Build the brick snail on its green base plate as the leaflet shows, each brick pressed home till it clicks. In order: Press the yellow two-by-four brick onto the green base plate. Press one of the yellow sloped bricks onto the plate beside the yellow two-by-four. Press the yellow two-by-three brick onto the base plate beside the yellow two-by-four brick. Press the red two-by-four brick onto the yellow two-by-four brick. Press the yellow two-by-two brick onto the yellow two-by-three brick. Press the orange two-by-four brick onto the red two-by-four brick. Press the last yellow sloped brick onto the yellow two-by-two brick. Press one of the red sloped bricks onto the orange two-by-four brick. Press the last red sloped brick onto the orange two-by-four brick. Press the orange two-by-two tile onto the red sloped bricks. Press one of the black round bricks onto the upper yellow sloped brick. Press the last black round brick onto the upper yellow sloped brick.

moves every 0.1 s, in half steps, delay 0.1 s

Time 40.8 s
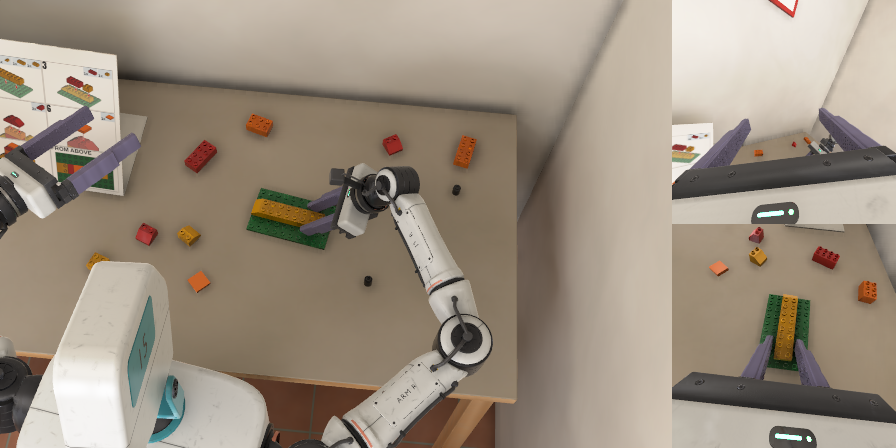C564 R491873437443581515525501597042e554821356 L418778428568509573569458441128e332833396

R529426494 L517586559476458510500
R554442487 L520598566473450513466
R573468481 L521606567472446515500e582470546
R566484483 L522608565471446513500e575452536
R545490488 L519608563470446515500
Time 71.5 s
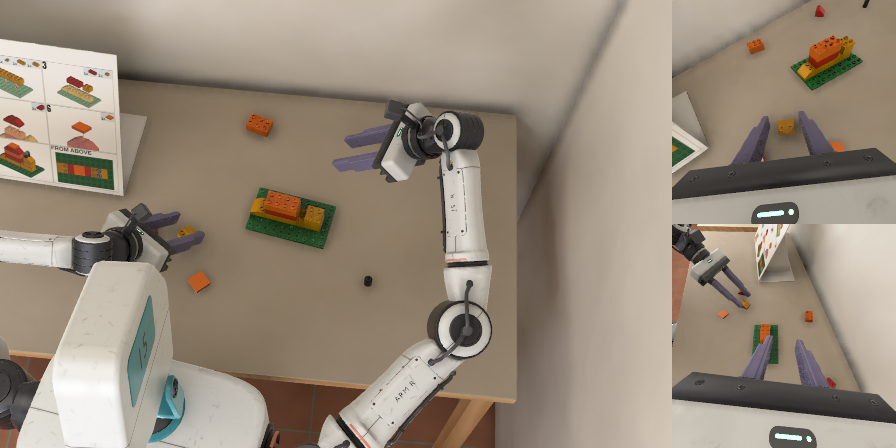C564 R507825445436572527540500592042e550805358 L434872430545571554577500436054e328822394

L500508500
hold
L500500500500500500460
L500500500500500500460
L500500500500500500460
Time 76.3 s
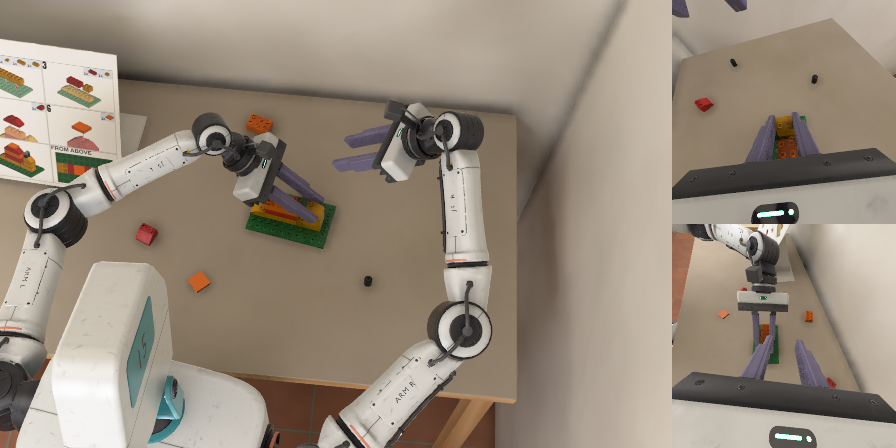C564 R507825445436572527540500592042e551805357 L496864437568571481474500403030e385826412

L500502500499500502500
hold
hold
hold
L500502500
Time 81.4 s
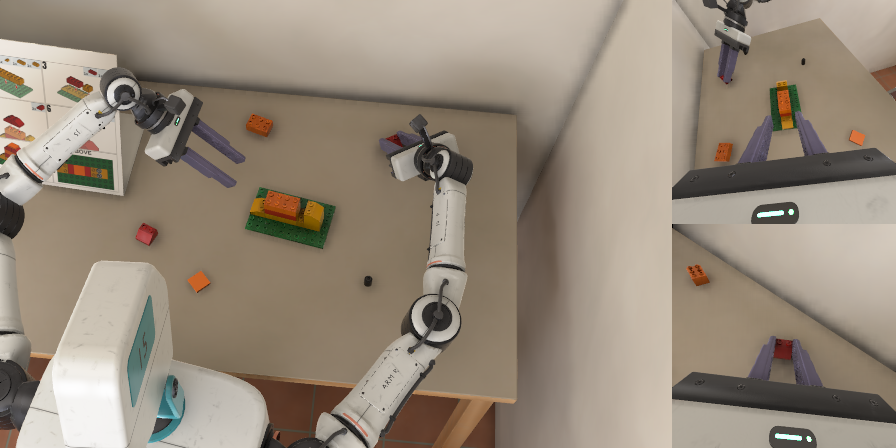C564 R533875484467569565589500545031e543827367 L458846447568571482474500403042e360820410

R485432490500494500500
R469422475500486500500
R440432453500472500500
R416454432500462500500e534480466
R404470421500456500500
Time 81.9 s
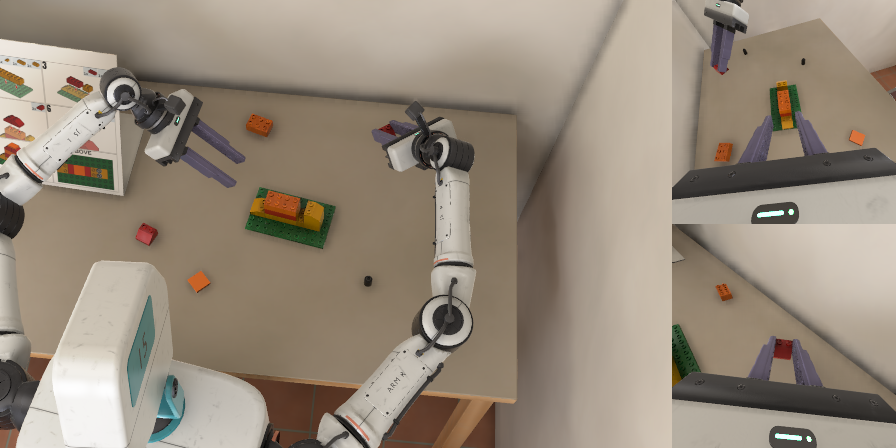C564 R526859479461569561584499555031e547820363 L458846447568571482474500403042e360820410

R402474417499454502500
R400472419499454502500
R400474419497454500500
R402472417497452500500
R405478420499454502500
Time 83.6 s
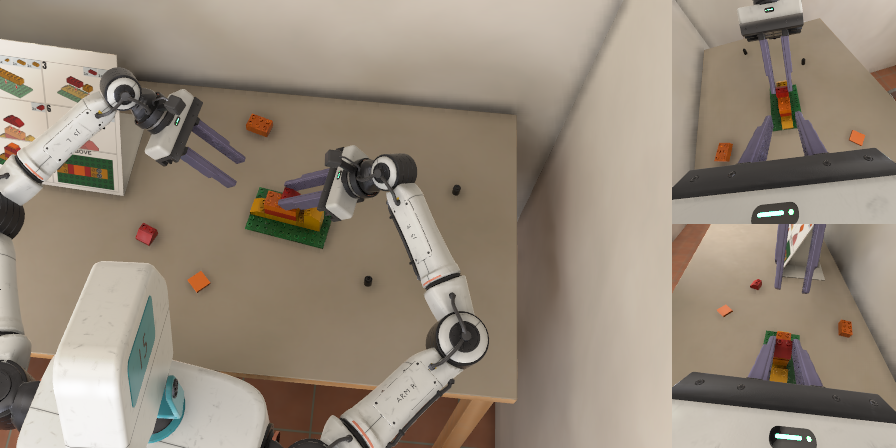C564 R481857441430569519526500597031e552823358 L458846447568571482474500403042e360820410

R498508499
R500506500
R500506500
R500508500
R500512500
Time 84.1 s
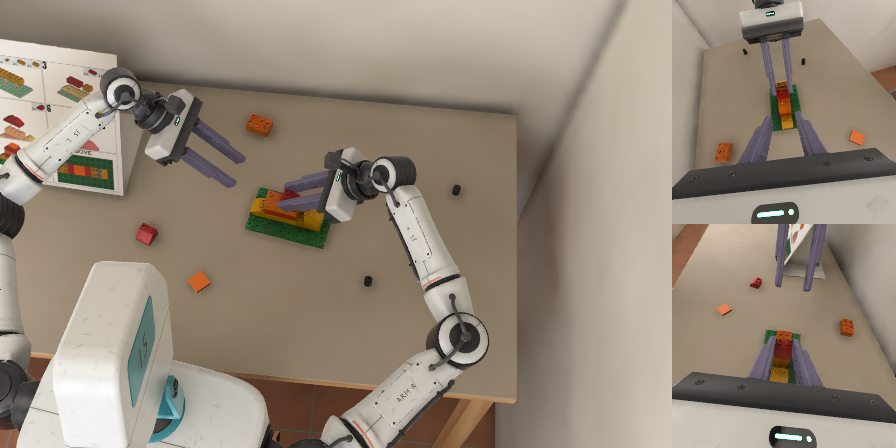C564 R480858441430569519526500597031e552823358 L458846447568571482474500403042e360820410

R500516500
R500522500500500497500
R501526498499500494500e501500498
R503532500e500500500
R503528500e499504502
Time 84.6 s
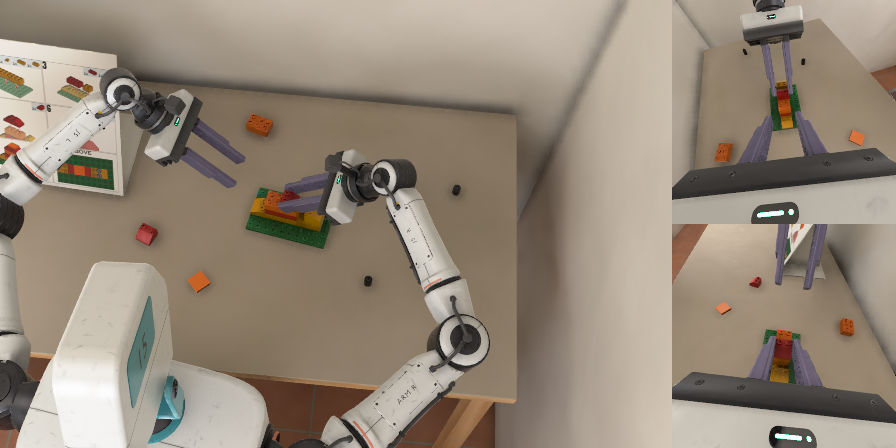C564 R480859441430568520526499597031e553824357 L458846447568571482474500403042e360820410

R503534500e499508502
R500502503500500500500
R502502501498500499500
hold
hold
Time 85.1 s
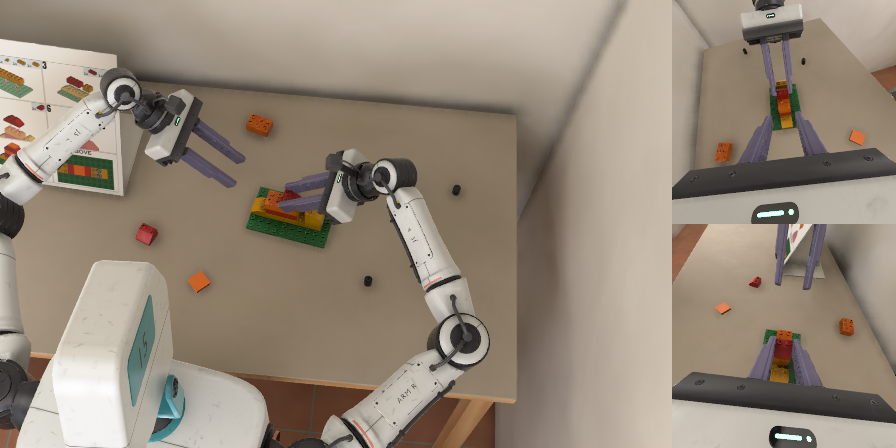C564 R481859441430568519526500597031e553823358 L458846447568571482474500403042e360820410

hold
hold
R498502499498500499512
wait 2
R500502500501498498500
R500500500
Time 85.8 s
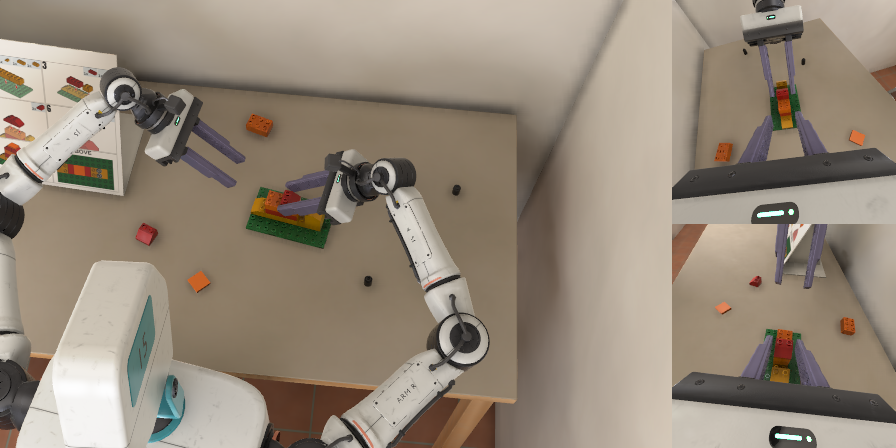C564 R481860441430569519526500597043e553823358 L458846447568571482474500403042e360820410

R500498500500500500500
hold
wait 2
R500478500 L489504495499490502512
R503454500 L477508491498478506500
R519432494 L459510488497464508500
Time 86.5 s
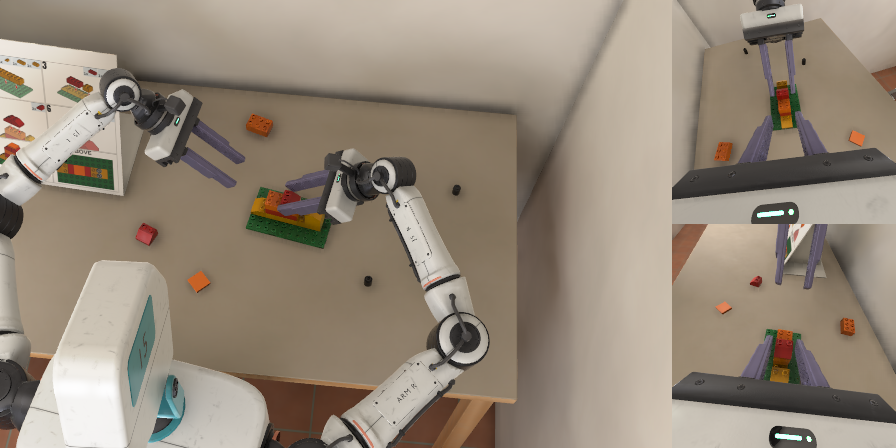C564 R481858441430569519526500597043e553823358 L458847446568571483477499403042e358820409

R541424490 L448512483496454509500
R569442483 L440516477495448511500
R586470476 L436518476493444513500
R577488479 L434518475492442514500
R552494486 L433518474492442514500
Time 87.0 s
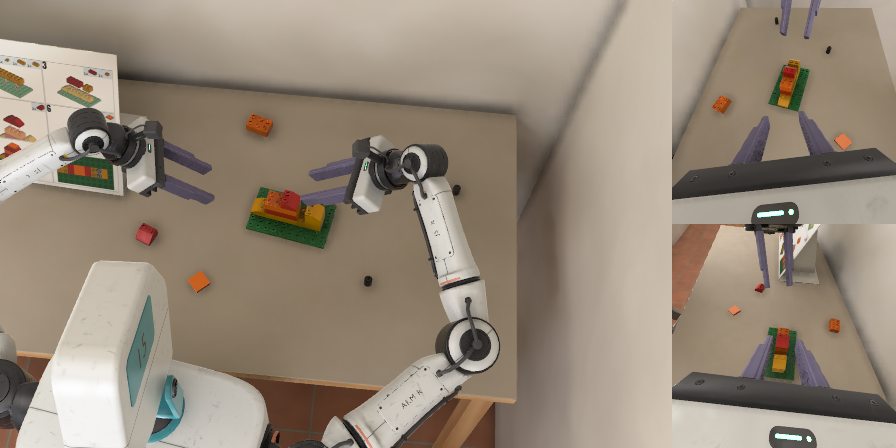C564 R497842436430569519526499597043e557817352 L441851441561578512526495404054e334816398

R525498493 L430520474492442514500
R508500499 L430520474492442514500
L429518472493442513500
R500500500 L429520472493444513500
L435528473493448513500
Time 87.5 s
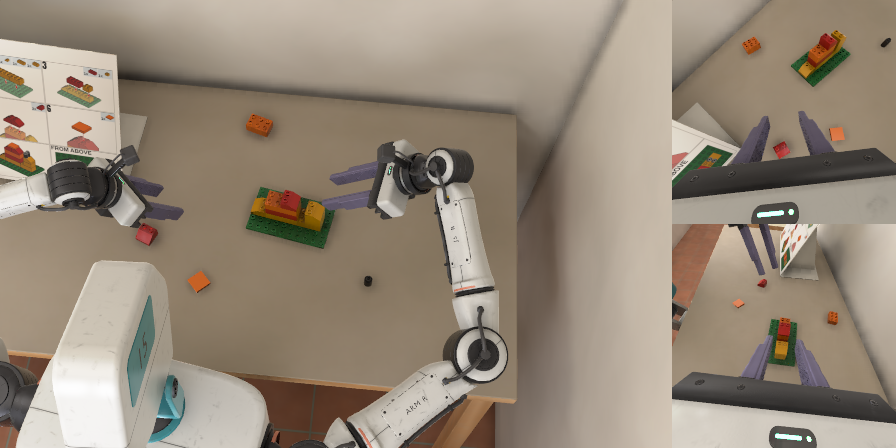C564 R502842435430569519526500597043e558817351 L422856434537586536573497431054e325813391

L445534478493456513500e500490497
L466540486495472507500e501498498
L486540495498490503500
L498528499
hold
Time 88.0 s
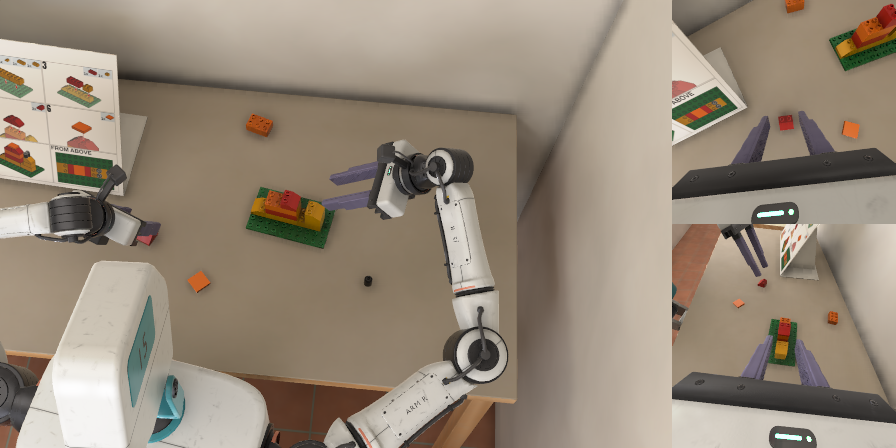C564 R502842435430569519526500597043e558817351 L412865430521589541589500454054e325813390

L501502498500500500500
L500500500
L500504500
L500520500
L500540497
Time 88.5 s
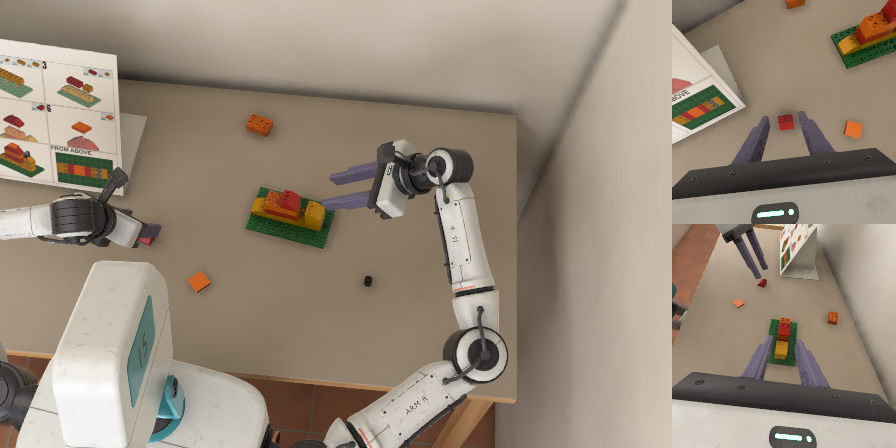C564 R502842435430569519526500597043e558817351 L413867430521589541589500453054e325814390

L500546497
L500542500
L500524500
L500508500
hold
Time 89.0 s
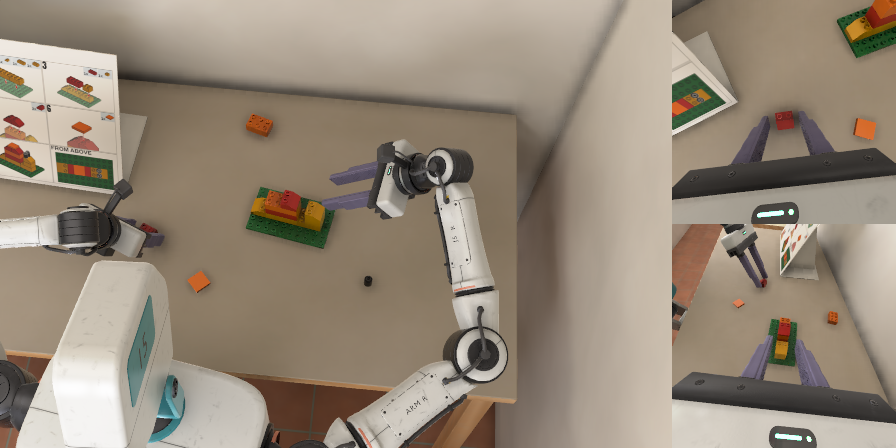C564 R502842435430569519526500597043e558817351 L413876430521589540589500453054e324817390

L501500498500500500460
L500498500500500500460
L500498500500500500460
L500500500500500500460
L500500500500500500490
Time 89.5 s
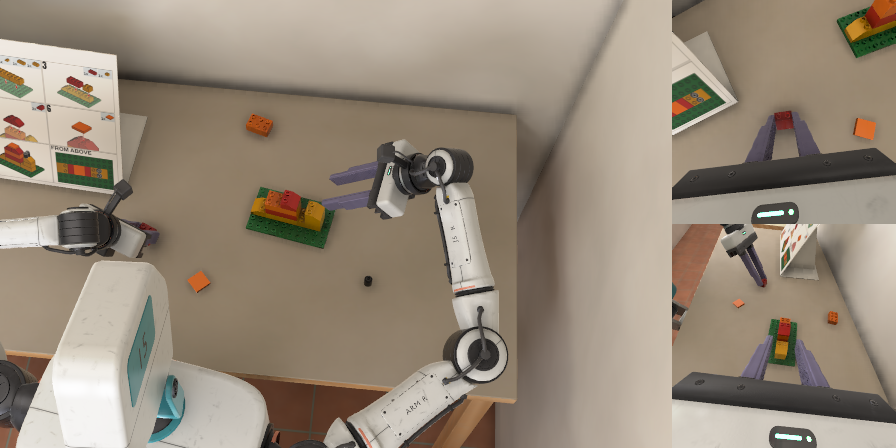C564 R502842435430569519526500597043e558817351 L413876429521589540589500453030e324817390

L500500500500500500490
L500500500500500500490
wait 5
L500480500
L502456501
L515434503500508500500
L534422507500520500500e520466514
L561436514500536500500e536468526
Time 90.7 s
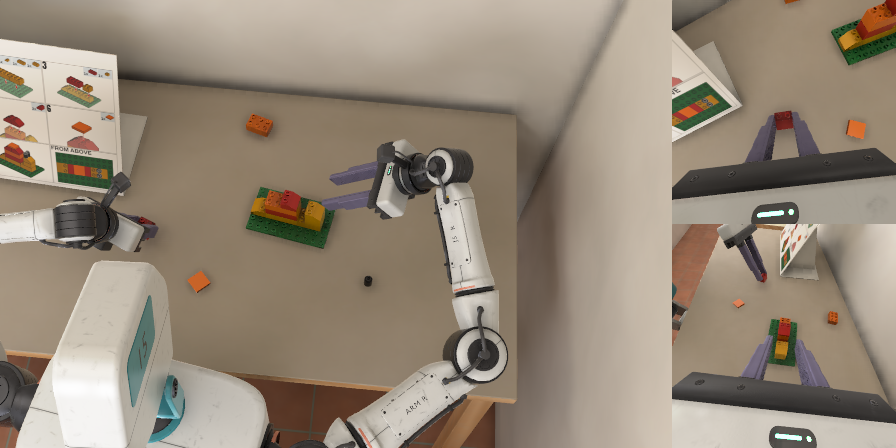C564 R501842435430569519526500597043e558817351 L415865430523589540586500450030e326812392

L586458520500552500500
L597474523500558500500
L596478520501558498500
L595478519501560498500
L595476521501560498500
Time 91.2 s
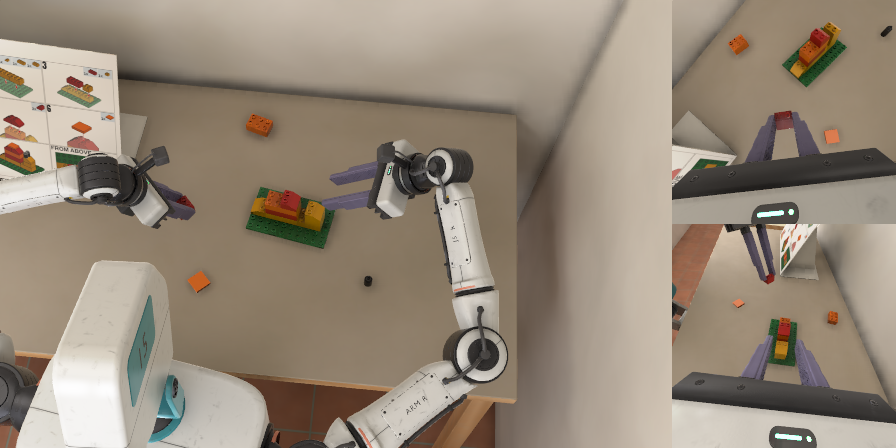C564 R502842435430569519526500597043e558817351 L436856434537589526557500418030e339810401

L595478521501558498500
L594478520501558498500
L592478519501560498500
L588482518503558500500
L576506517503550500500
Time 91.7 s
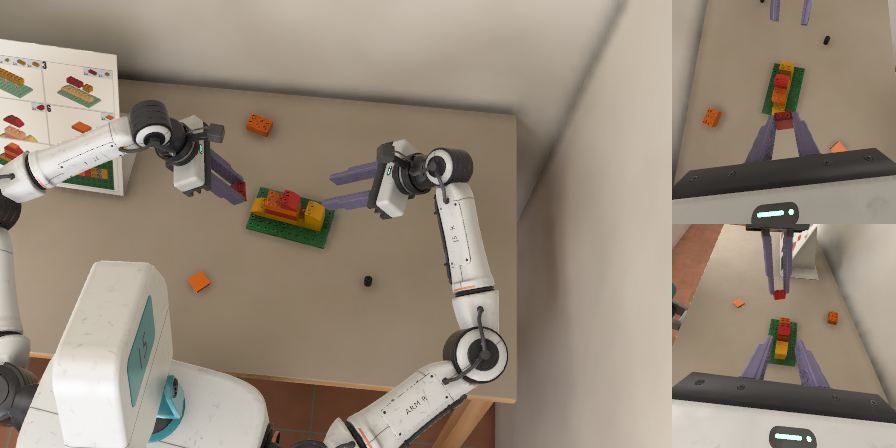C564 R501842435430569519526500597043e558817351 L462849440545589501504499400030e365810410

L560530516503538500500
L535544510501522498500
L511542505
L498524503
L497508500
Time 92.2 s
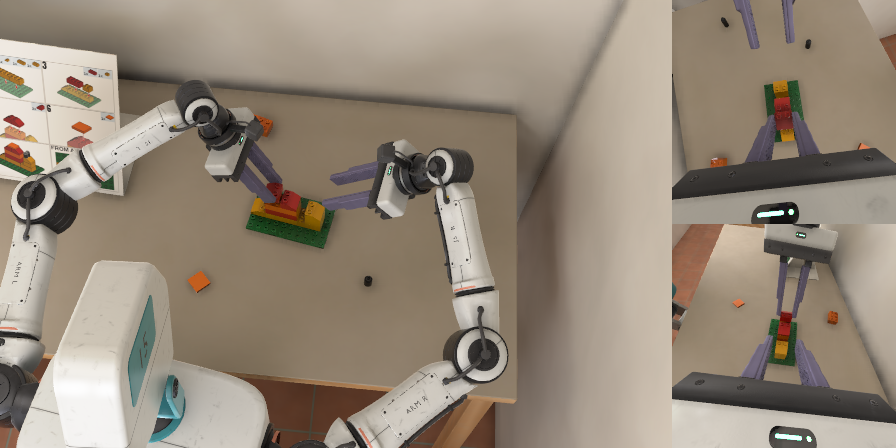C564 R502842435430569519526500597043e558817351 L475856442544589488474500403030e384814412

hold
hold
L500500500
L503502500
L507506497501502498500
L507508497
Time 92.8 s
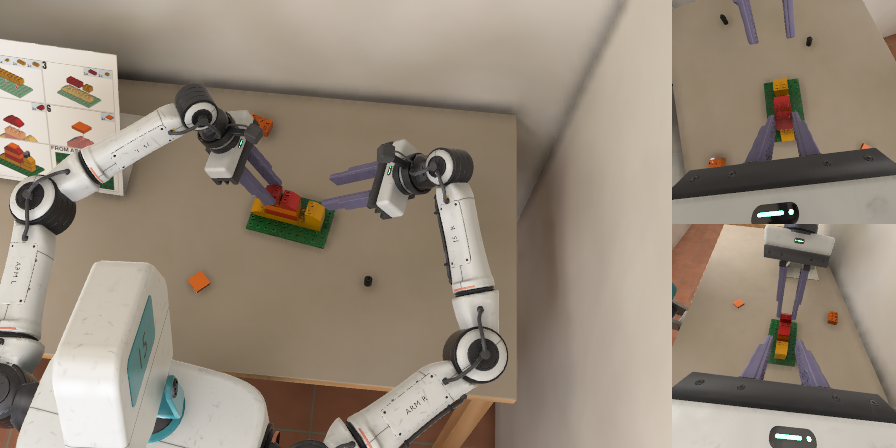C564 R502842435430569519526500597043e558817351 L475858442544589488474500403030e383815412

L503506500
L502506501
L500510500
L500512500
L500514500
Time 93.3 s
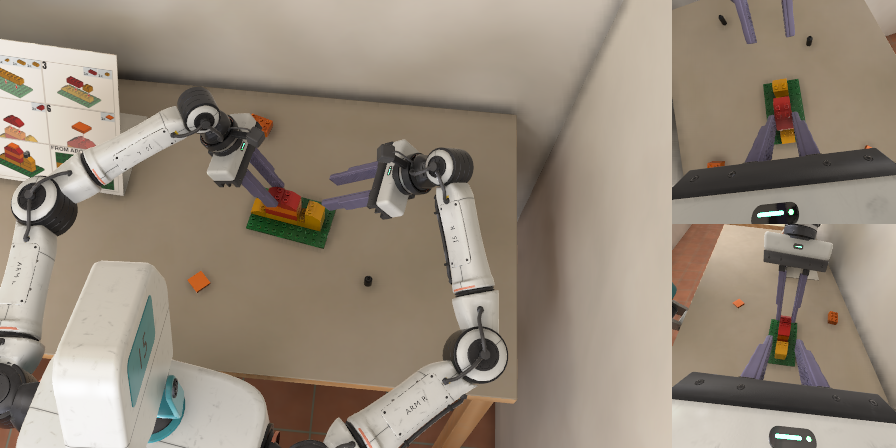C564 R502842435430569519526500597043e558817351 L476859442545589488473501404030e383815412

L500520500
L500524500
L498524499
L498530499500500503500
L502502501500500500500
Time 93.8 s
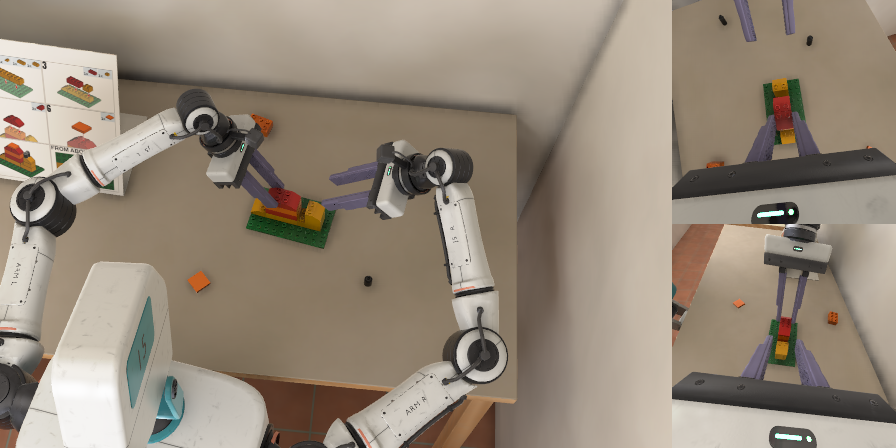C564 R501842435430569519526500597043e558817351 L476860442545588489474501404030e383816412

L500502500499500502500
hold
hold
hold
hold
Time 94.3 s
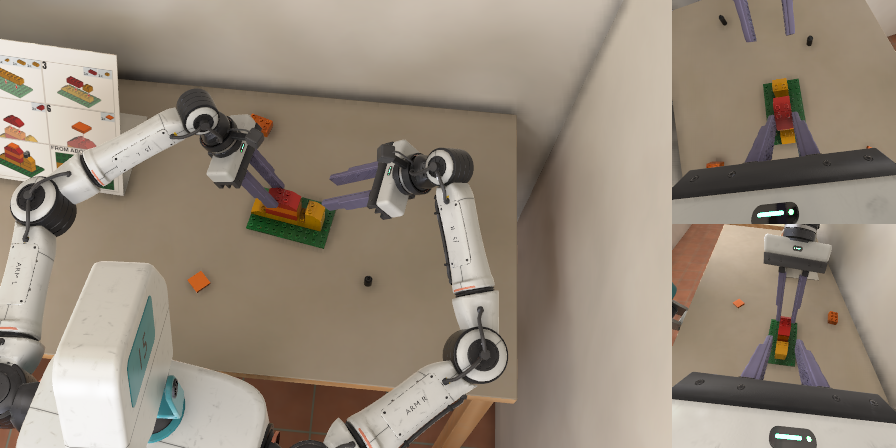C564 R502842435430569519526500597043e558817351 L476860442545588488474501404030e383816412

hold
L500506500500500503500
L498510499
L498516499499500504500
L497520500
L497526500499500504500
L497530500
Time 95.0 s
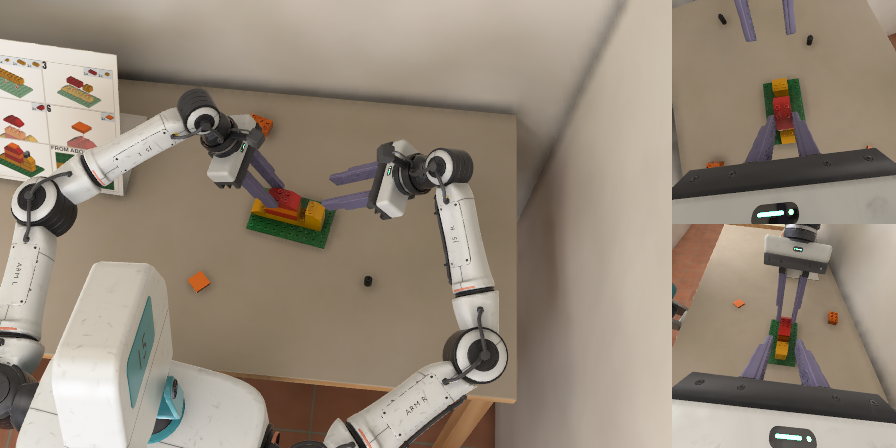C564 R501842435430569519526500597043e558817351 L476860442545589489474501404030e383816412

L497536500500500507500
L497542500
L497546500
L500502503500500500500
L499502502
hold
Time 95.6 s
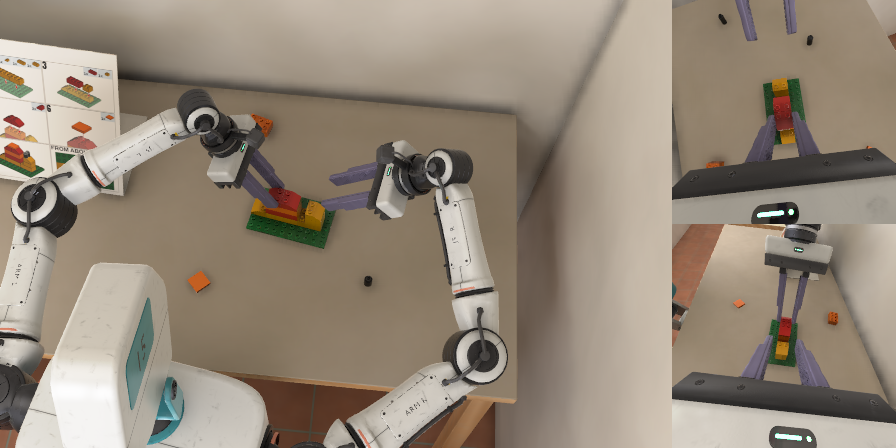C564 R502842435430569519526500597043e558817351 L476860442545589488474501403030e383816412

hold
hold
hold
L501502498500500500512
hold
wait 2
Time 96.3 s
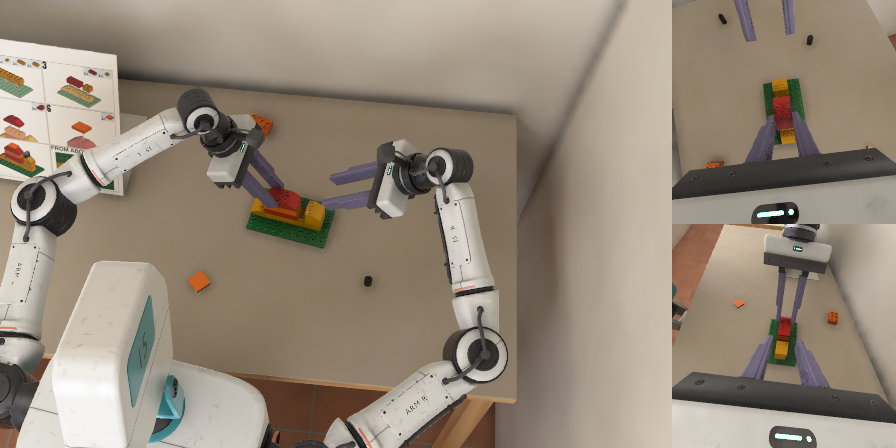C564 R501842435430569519526500597043e558817351 L476860442545589489474501403030e383816412

L500500500
hold
hold
hold
L500480500
L498458499500502500512
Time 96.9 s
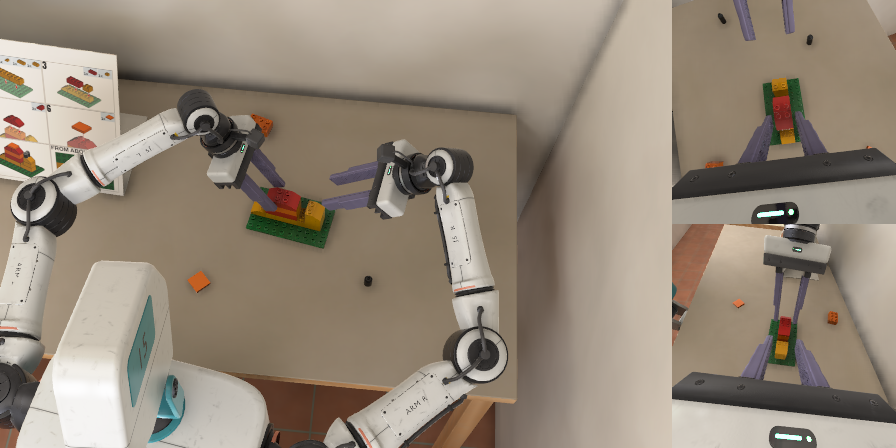C564 R502842435430569519526500597043e558817351 L476860442545589488474501404042e383816412

L489440485498508499500
L473440466496516495500
L449470444493526490500
L430508423489536487500
L422528413488540486500
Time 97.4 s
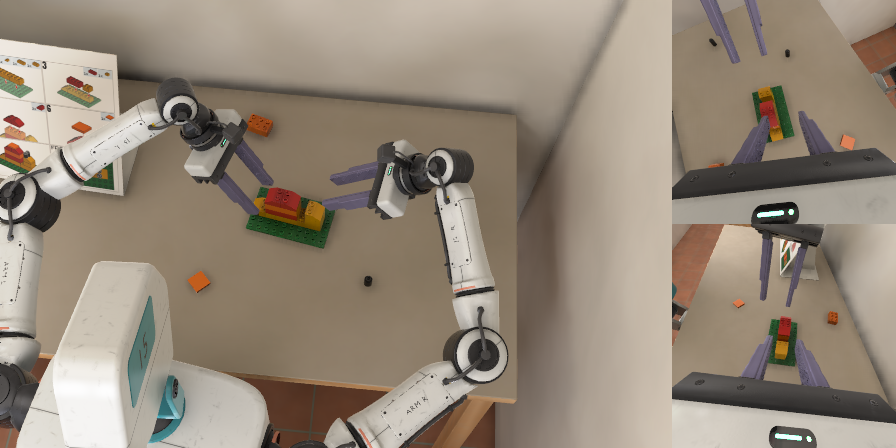C564 R502842435430569519526500597043e558817351 L468849433547586479460499408054e377813412

L421532411487542483500
L421534411487542483500
L421534414488540486500
L431538424488536489500
L444546438490530490500
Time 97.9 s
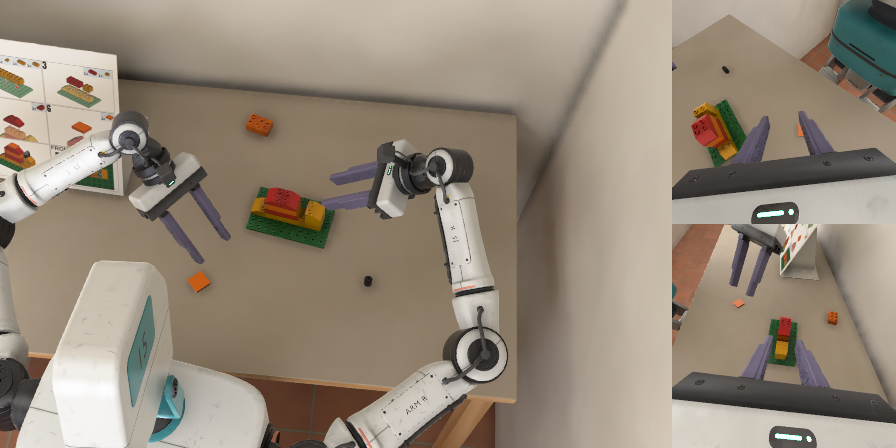C564 R501842435430569519526500597043e558817351 L447857410546576454429499429054e354827408

L467548464492518494500
L488542486497508498500e489518492
L500526497e497504498
L500508500
hold
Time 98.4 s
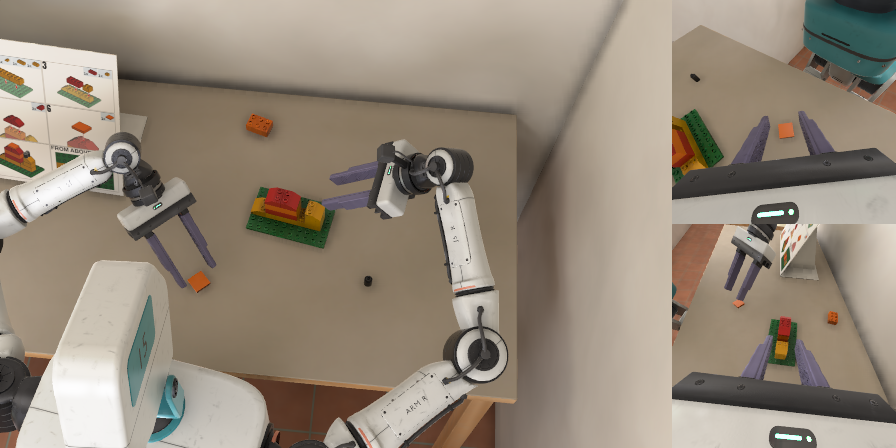C564 R502842435430569519526500597043e558817351 L441867403543572446422500438054e347834405

hold
L503522500
L504542501
L503548500
L502540501
L501524498
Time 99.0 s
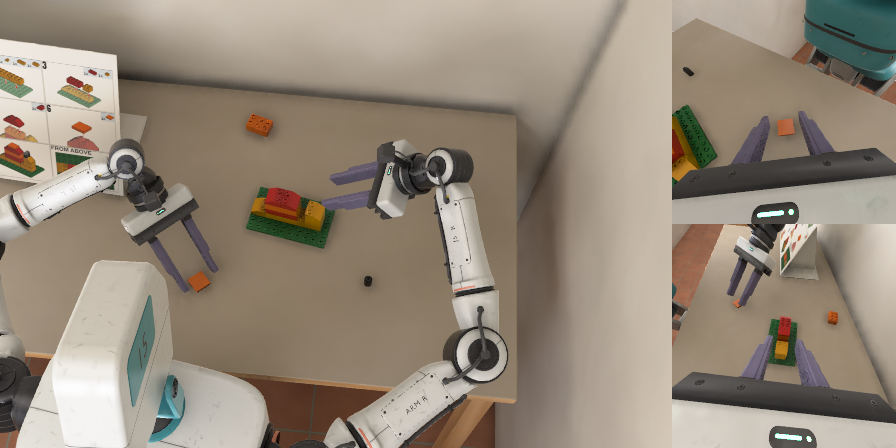C564 R502842435430569519526500597043e558817351 L441873403543572446422500438054e347837404

L500508500
L500502500
L500500500500498500460
L500500500500498500460
L500500500500500500460
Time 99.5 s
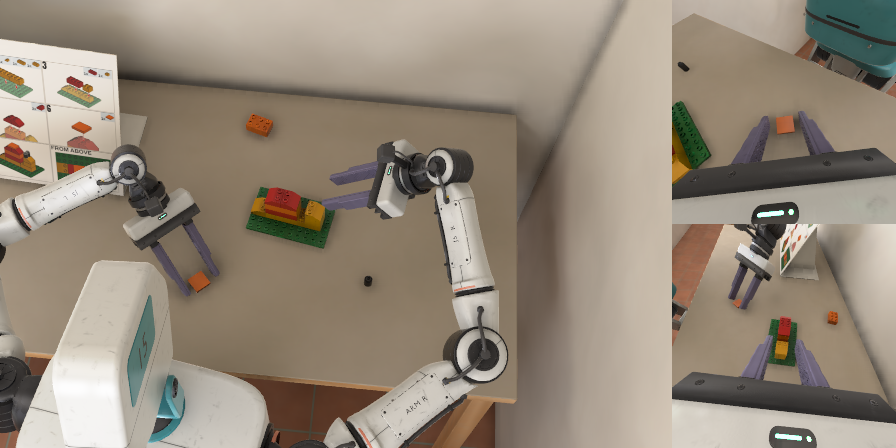C564 R502842435430569519526500597043e558817351 L441877403544572446422500437054e347839404

hold
L500500500500500500467
hold
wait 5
L500478500
L503454502
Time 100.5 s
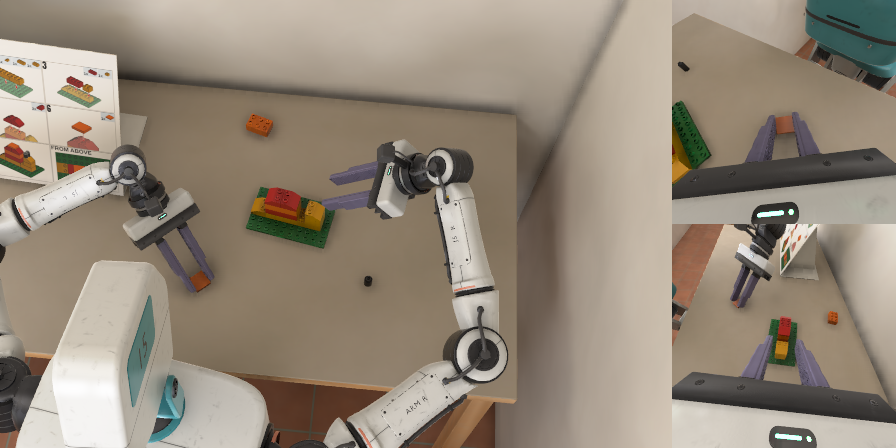C564 R502842435430569519526500597043e558817351 L441876403543572446422500437030e347838404

L513428512500494500500
L530416527499488502500
L557426551500476500500
L579442571500466500500
L588452583500460500500
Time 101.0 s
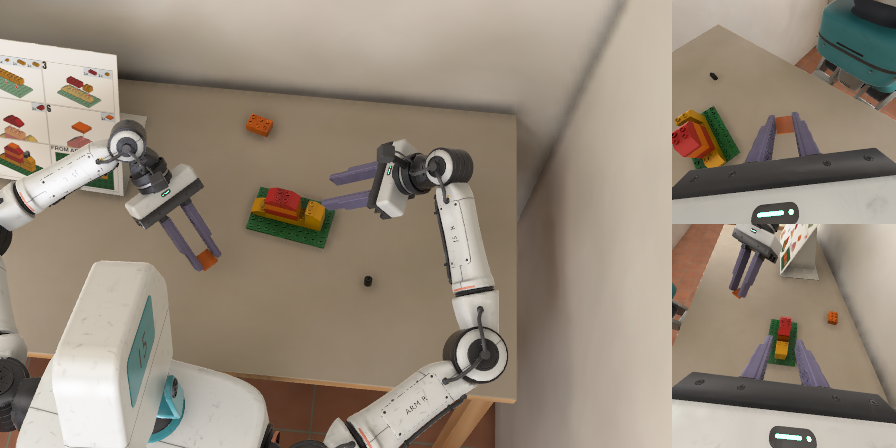C564 R502842435430569519526500597043e558817351 L448859409548572450429499430030e353831407

L592456585501458498500
L589458586501456498500e557460513
L587462584503458500500
L579484579503462500500
L567512565501468498500
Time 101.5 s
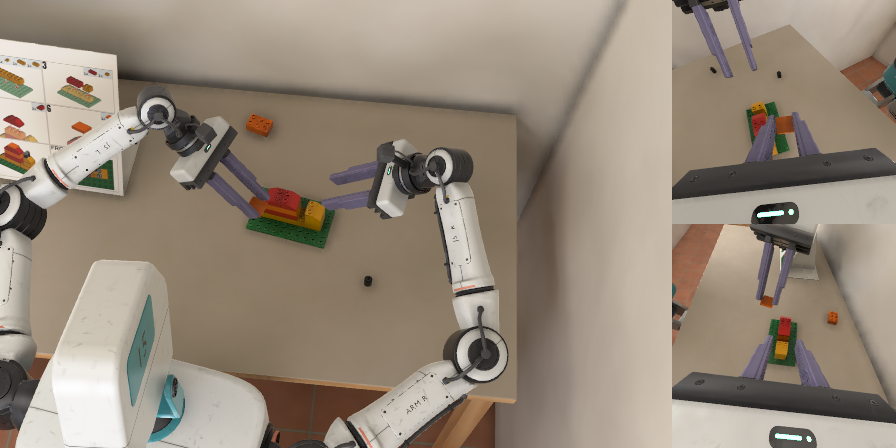C564 R501842435430569519526500597043e558817351 L474846434563572473462499408030e374820412

L540534541501480498500
L513542517
L502530504
hold
hold
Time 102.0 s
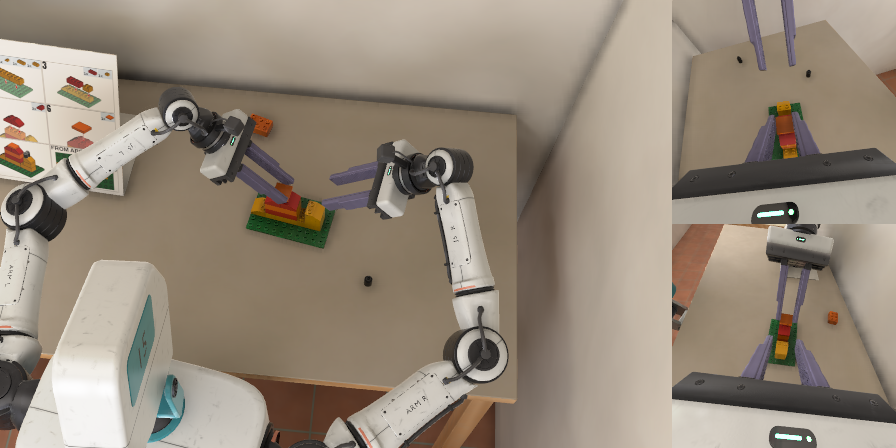C564 R501842435430569519526500597043e558817351 L481853441567572481473499404030e377823412

L498500499
hold
L498502499501498498500
L500506497
L500508500
L500506500
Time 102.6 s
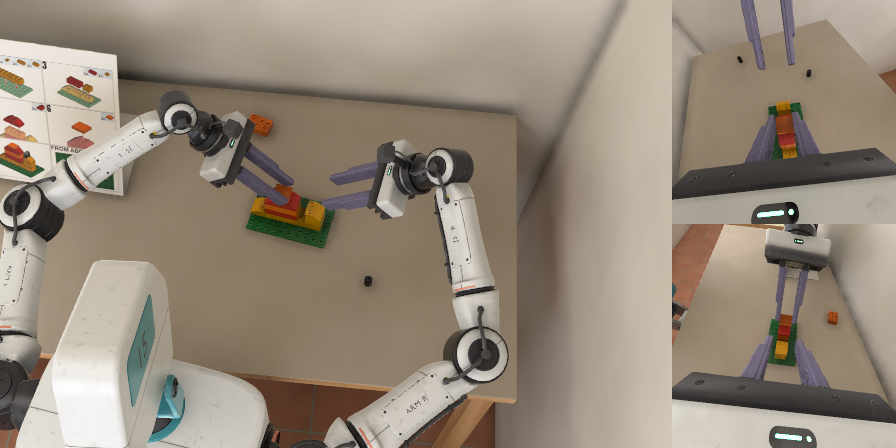C564 R502842435430569519526500597043e558817351 L481854440567572482474500403030e375823412

L500508500
L499510502
L499512502500500503500
L499518502
L497524500
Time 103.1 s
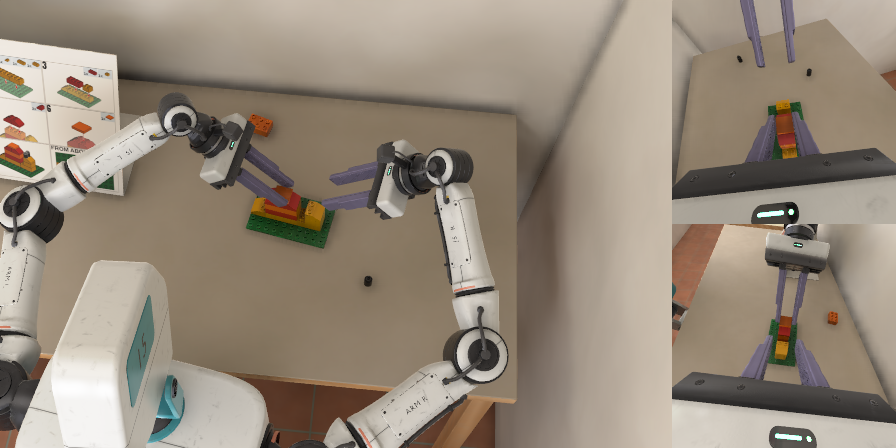C564 R501842435430569519526500597043e558817351 L481855440567572482474500403030e375824412

L497528500
L497534500
L499532502
L499502502500500503500
hold
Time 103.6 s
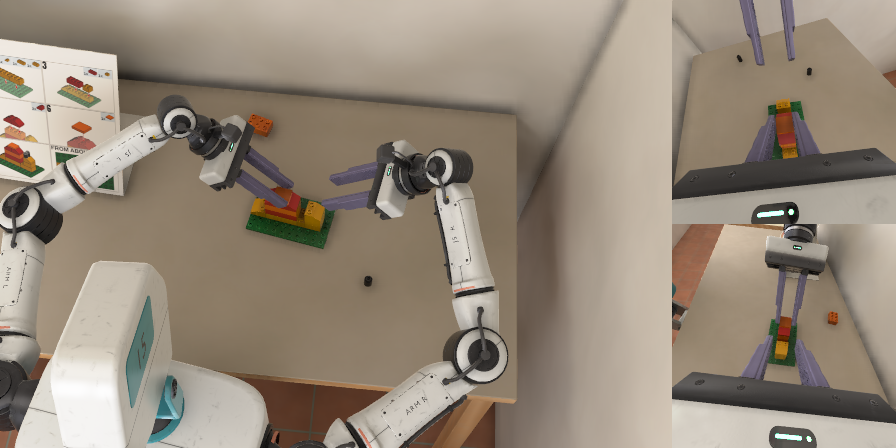C564 R501842435430569519526499597043e558817351 L481856440568571482474501403030e375825412

hold
L500502500
hold
hold
L500502500499500502511
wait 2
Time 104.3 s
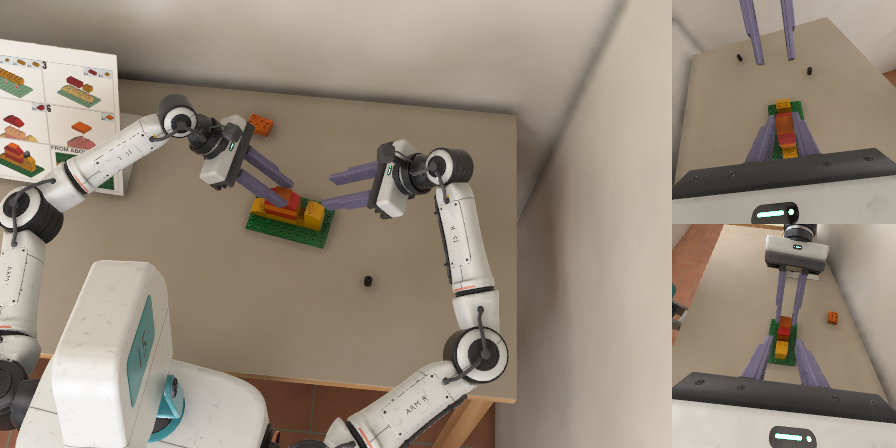C564 R502842435430569519526500597043e558817351 L481856441567572482474500403030e375825412

hold
hold
hold
hold
R512490497 L500478500
R530476492 L504454498500500500496
